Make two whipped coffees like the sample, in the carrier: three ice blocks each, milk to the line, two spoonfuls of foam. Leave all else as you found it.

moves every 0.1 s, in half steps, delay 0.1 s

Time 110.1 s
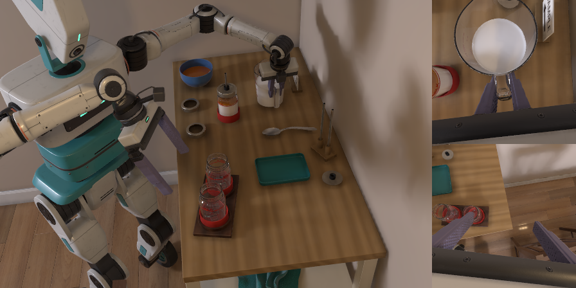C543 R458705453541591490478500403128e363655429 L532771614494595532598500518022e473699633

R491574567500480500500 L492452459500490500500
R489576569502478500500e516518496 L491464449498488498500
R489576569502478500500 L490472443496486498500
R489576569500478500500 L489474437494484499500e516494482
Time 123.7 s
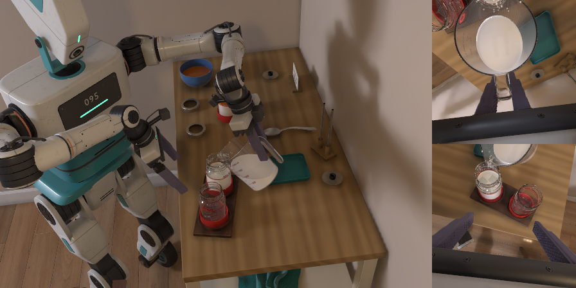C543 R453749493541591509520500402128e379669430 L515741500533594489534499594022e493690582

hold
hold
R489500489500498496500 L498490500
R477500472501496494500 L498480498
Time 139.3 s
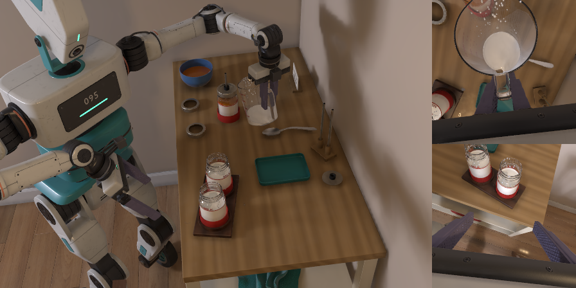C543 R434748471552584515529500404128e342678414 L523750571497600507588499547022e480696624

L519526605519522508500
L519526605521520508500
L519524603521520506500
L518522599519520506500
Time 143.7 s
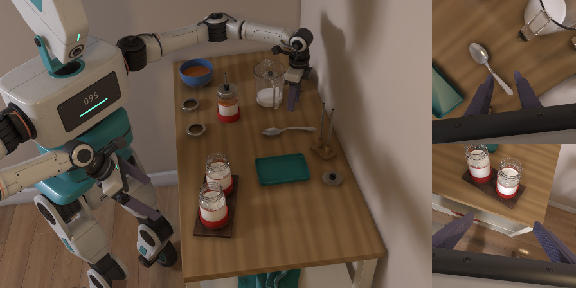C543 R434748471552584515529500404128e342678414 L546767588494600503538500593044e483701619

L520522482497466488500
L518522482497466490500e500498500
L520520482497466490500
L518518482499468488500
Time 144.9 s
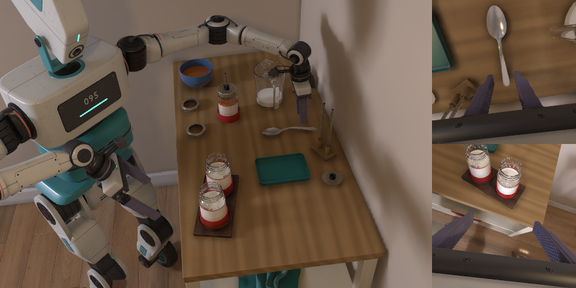C543 R434748471552584515529500404128e342678414 L553775581507600500494500600044e484703618

L500532500500498502500
L500554500
L500568500
L500554502
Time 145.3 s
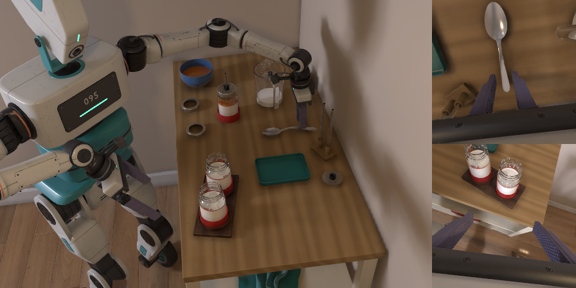C543 R434748471552584515529500404128e342678414 L553784581506600501493500600034e484705617

L500532500
L500514500
hold
L500502500
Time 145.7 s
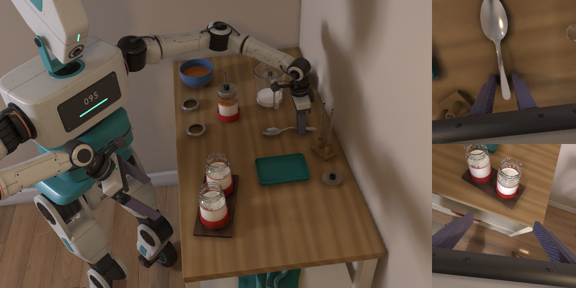C543 R434748471552584515529500404128e342678414 L553791581506600501493500600034e484707615

hold
L500502500500500500466
hold
hold
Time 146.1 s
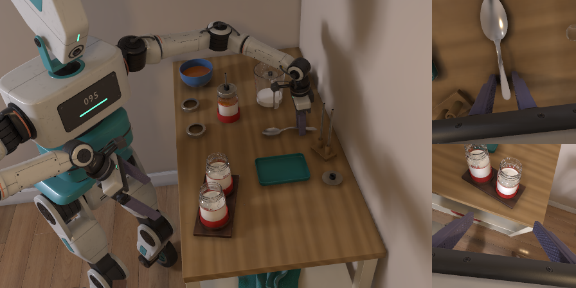C543 R434748471552584515529500404128e342678414 L553791581506600501493500600034e484707615

hold
hold
hold
hold
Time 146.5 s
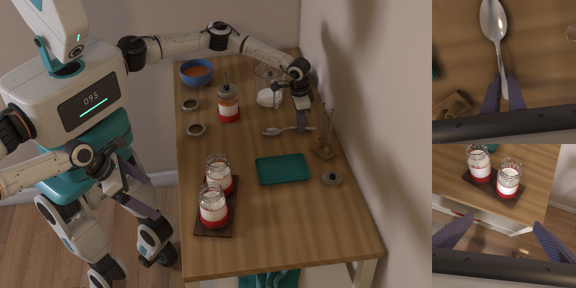C543 R434748471552584515529500404128e342678414 L553791582506600501493500600014e484707616

hold
R498498498500504504500 L500484498
R495492494499510506500 L498464500500502498500
R493484493497516510500 L487438511500510498500
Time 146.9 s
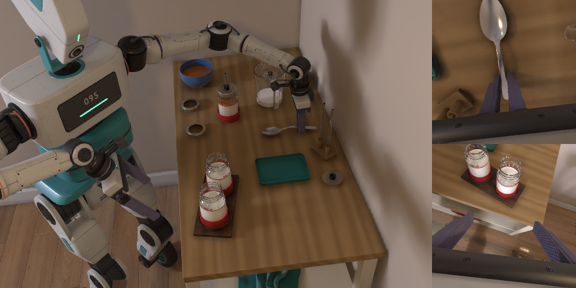C543 R434748471551585514527500404128e342677414 L553788581507600501493500600014e484707616

R487480491496522517500 L472418521500520498500
R487478489496526519500 L461412528500528496500
R485478489498528520500 L457414531500532496500
R485478489500528520500 L453414533500534498500
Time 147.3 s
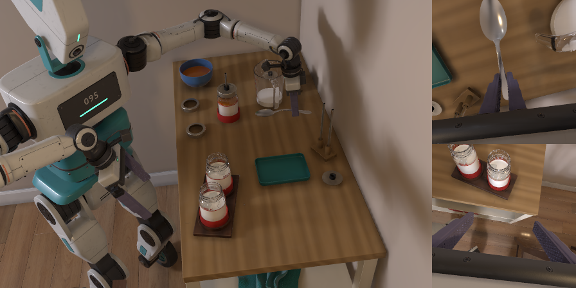C543 R431744469541591504509500400128e347671417 L547771586511599499510500599014e478701626

R485478491500526520500 L449418535500534498500
R485478491500526520500 L446426538498540496500
R485476491502526520500 L440438542498544496500
R485476491502526518500e516474516 L434452545498546496500
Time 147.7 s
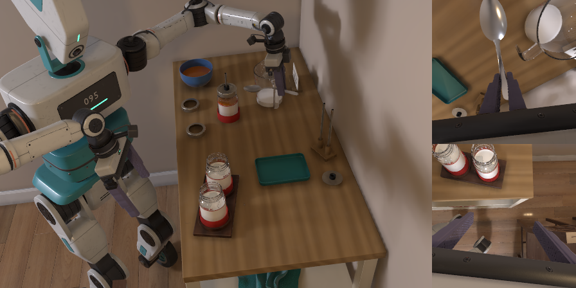C543 R428738467527596497488500401128e352664420 L535754594514599495538499592014e467696639

R485478491504526518500e514474517 L434466543496548496500e427494550
R483476492504528520500 L434474545496548496500
R483476494506528519500 L432478545496548496500
R485476495506526517500 L432476543496548498500
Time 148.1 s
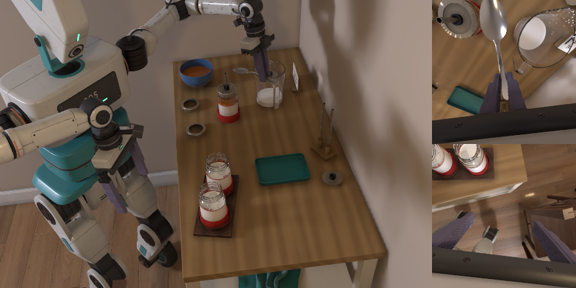C543 R424733465512599496468500405128e355659424 L521746604515598487569499573014e450694650

R487478495506524516500 L432476543496548498500
R490484497505518512500 L432476545496548498500e430512521
R494490497505512508500 L432476545494548499500e439518514
R496494498 L430478545494548499500
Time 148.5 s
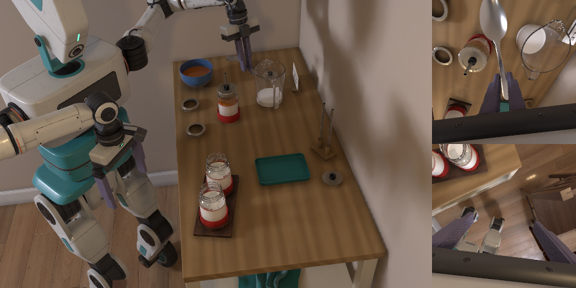C543 R421729464501600500453500412128e357657425 L506741614511597479590499543014e433695656

R500498500500500502500 L430478545494548499500e442498506
R500500500 L432476543494548501500e446488506
Re502494500 L436478541496546500500e454478503
L451484533496536500500e464474500
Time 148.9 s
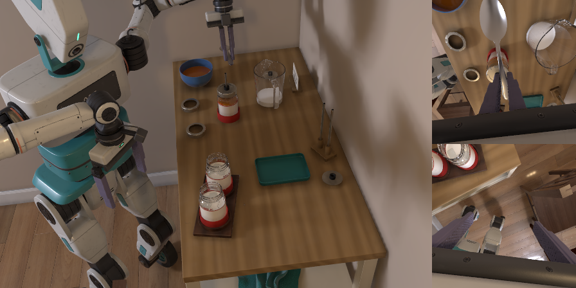C543 R421728464500600500452500412128e357657425 L490736624503596471600499508014e420696658

L466490522498522502500e478482498
L485494510500510502500
L496498502500504500500
hold
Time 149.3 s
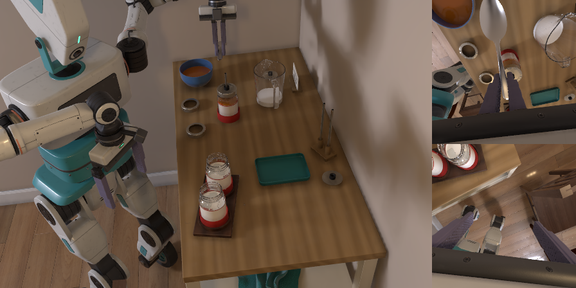C543 R421728464500600500452500412128e357658426 L484734628498595470600500493014e414692658

hold
hold
B500500494
B500500484
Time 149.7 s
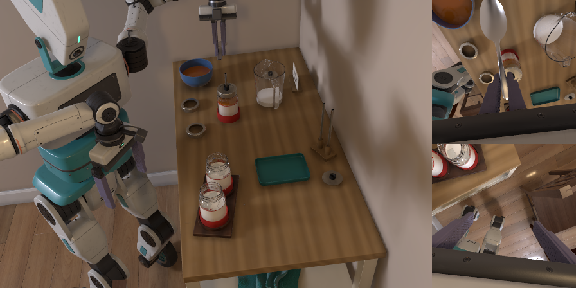C543 R421728464500600500452500412128e357658426 L484734628498595469600500493014e414692658

B500500472
R500500498 L502498498 B500500461
B500500451
R498500498500502500500 B500500442
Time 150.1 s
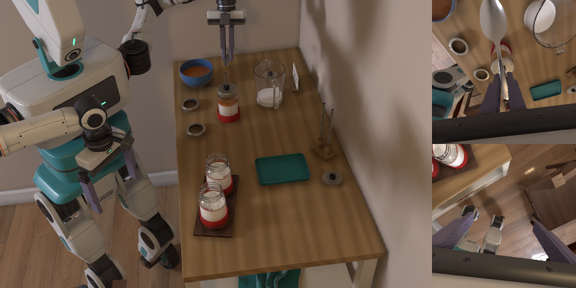C543 R413728459500600500444500417128e347658427 L492734616495595470599500483014e423692654

B500500435
L500500498 B500500430
B500500427
B500500424
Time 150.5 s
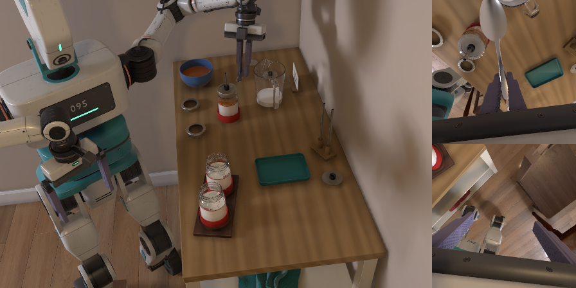C543 R395728451500600500427500431128e325658433 L504734588489595471593500463014e444692641

B500500424
B500500425
B500500429
B500500434
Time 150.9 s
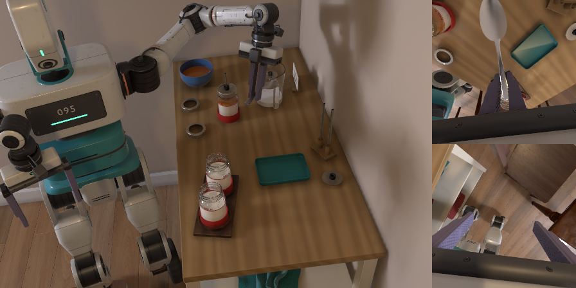C543 R373728447500600500413500450128e300658446 L511734555483595475582500443014e465692620

B500500441
B500500448
B500500458
L500500502 B500500468
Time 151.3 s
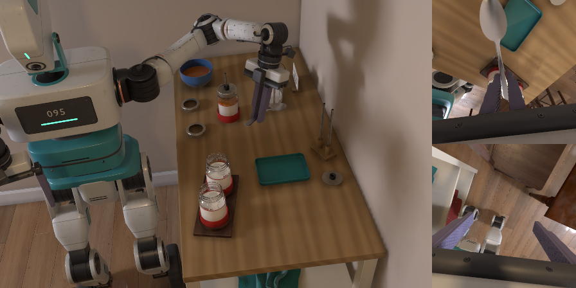C543 R356728448500600500406500466128e283658460 L511734530479595478571500429014e478692600

R502500500 B500500479
B500500491
R502500500 L502500502 B507500499
B521500501
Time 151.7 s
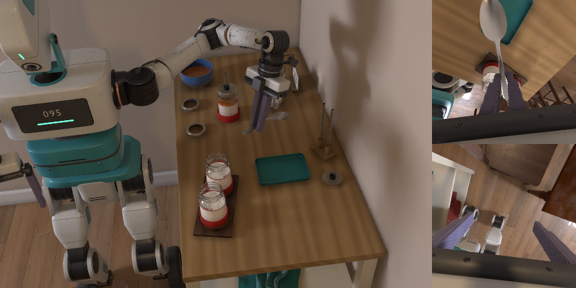C543 R351728448500600500404500471128e278658466 L510734522478595479567500426014e481692593

B532500500
L499500494 B533500500
B522500500
B508500501
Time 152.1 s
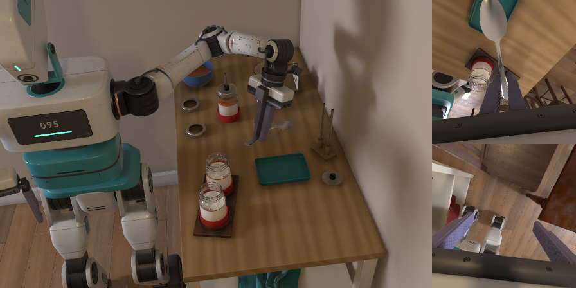C543 R352729435500600500404500471128e279658454 L511734509477595480567500426014e482692582

B499500507
B498500517
B499500527
R502500498500498500500 B500500536
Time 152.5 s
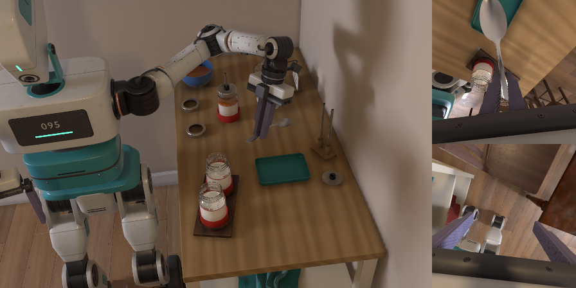C543 R356728435500600500405500468128e281658450 L512734515478595478570499428014e481692582

L500500502 B500500544
B500500552
L500500502 B500500559
B500500565
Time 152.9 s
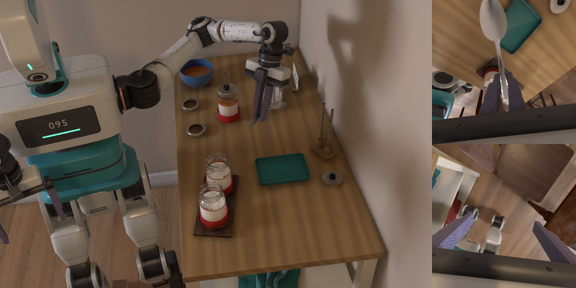C543 R370728434500600500412500453128e293658439 L513734536482595475579500439014e473692597

B500500569
R502500500 B500500573
B500500577
L500500502 B500500579
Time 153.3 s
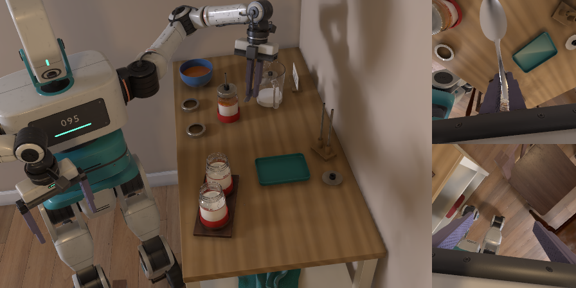C543 R391728436500600500424500435128e314658425 L508734567487595472591499458014e456692618

B500500579
B500500578
B500500576
B500500574
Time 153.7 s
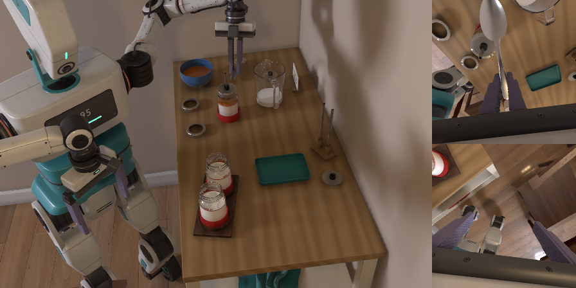C543 R413728445500600500442500419128e341658415 L495734600495595470598499481014e432692637

B500500570
B500500565
R498500500 B500500559
L500500498 B500500552
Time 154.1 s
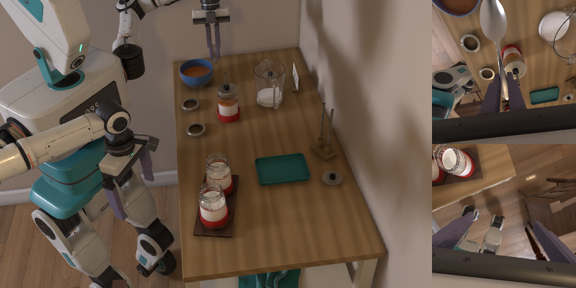C543 R430728456500600500460500408128e366658412 L477734625501595469600499502014e407692648

B500500544
B500500536
L502500500 B500500527
R500500498 B500500517
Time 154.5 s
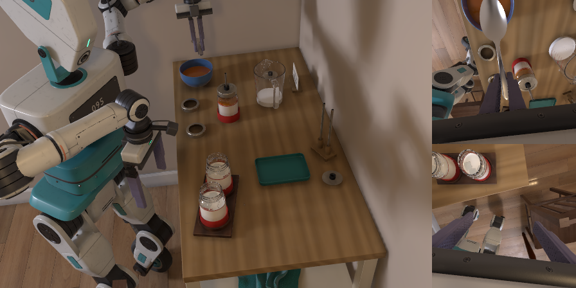C543 R439728465500600500472500404128e383658413 L464734638505595470599499515014e390692652

L502498498 B500500508
hold
hold
hold
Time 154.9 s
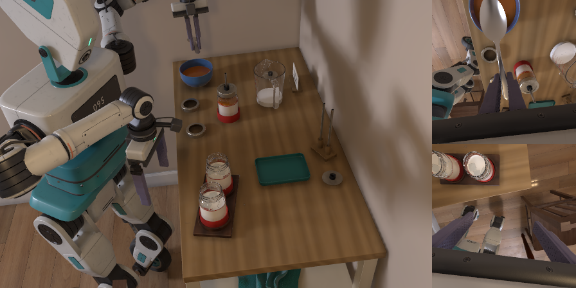C543 R440728466500600500475500403128e387658413 L461733640506595470598500517014e386692653

hold
L502512500500498500500
L502528502
L504552504500496500500
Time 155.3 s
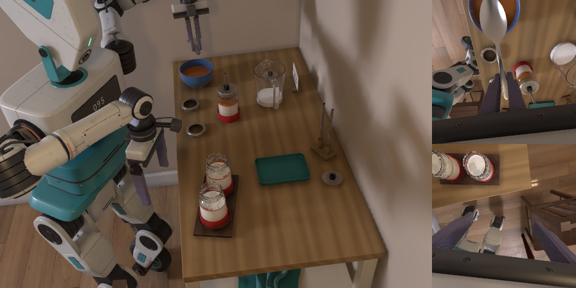C543 R440728466500600500474500403128e387658413 L462735640506595470598500518014e386692653

L506572503500492500500
L506580503502490500500
L507576505502492500500e492522499
L506558503500494500500
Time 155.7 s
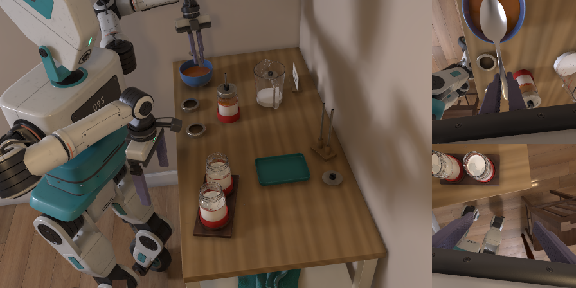C543 R440728466500600500474500403128e387658413 L463751641507595470597500523014e384695652

L504536504500496500500
L502516502
L500504500
hold
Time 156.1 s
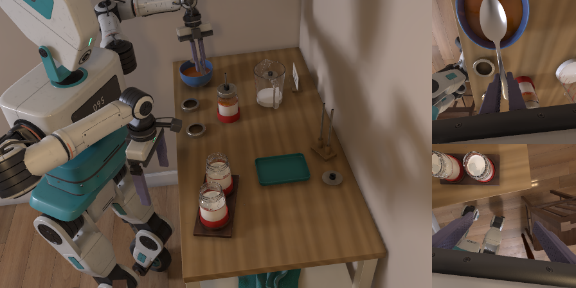C543 R440728466500600500474500403128e387658413 L464758642508595470597500526014e384698652

hold
L498500504492500497500
L497502508481498494500
L495504513469498491500
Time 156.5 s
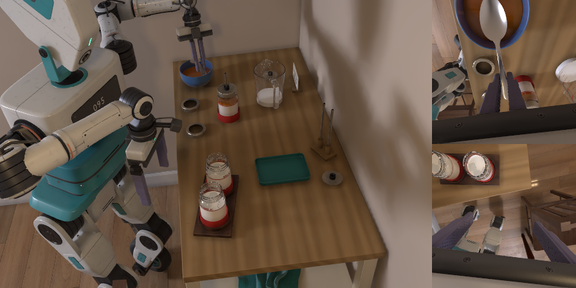C543 R440728466500600500474500403128e387658413 L464758642509594466597500526014e384699652

L496506517461500490500
L496512519463500490500
L496522517471500491500
L495530513483500496500
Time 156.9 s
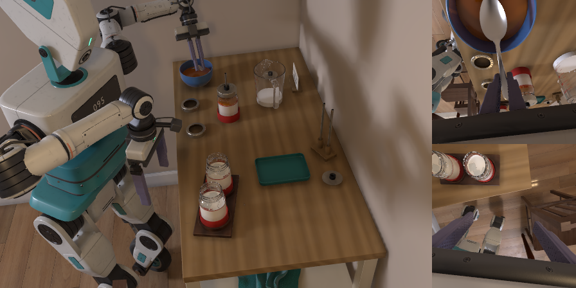C543 R440728466500600500474500403128e387658413 L463761646517580442596499527014e384706652

L497536508
L499534506506500501500
L499530506517500504500e496502498
L499524506529500509500
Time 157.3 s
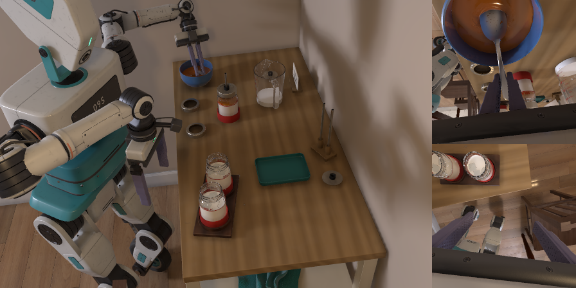C543 R440728466500600500474500403128e387658413 L462768647517579440596500526014e385709652

L500516502539500510500
L502510496545500511500
L501510490548500513500
L503510490548500513500e511460507
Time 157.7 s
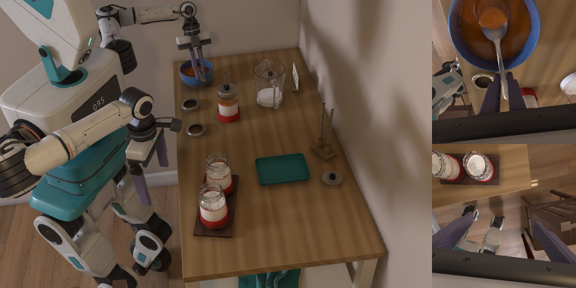C543 R440728466500600500474500403128e387658413 L462772647509594467597500526014e383703652

L503510492543500512500e519466506
L504504496533500509500e521472506
L500498498523500506500
L500496498512500503500
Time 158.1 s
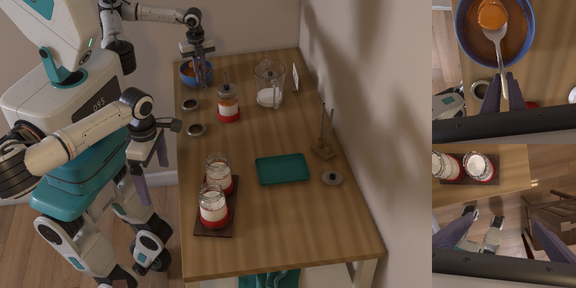C543 R440728466500600500474500403128e387658413 L463773646502600497597499526014e387695653

L500496500
L500496500
L500496500
L500496500
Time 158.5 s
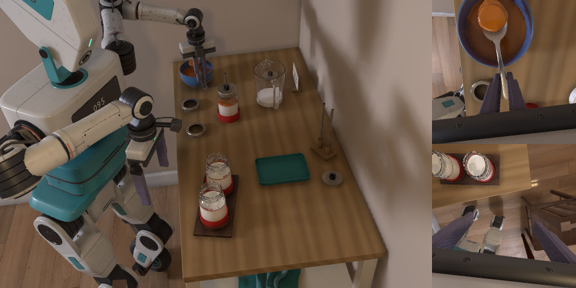C543 R440728466500600500474500403128e386659413 L463773646501600500597499526014e388694653

L500496500
L498496500
L498496500
L500496498
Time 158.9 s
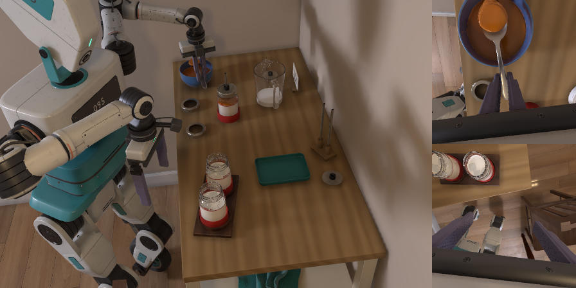C543 R440728466500600500474500403128e386659413 L463772646501600500597499526014e388694653

L500496498
L500496500498500500500
L500494500
L502494500498500500500
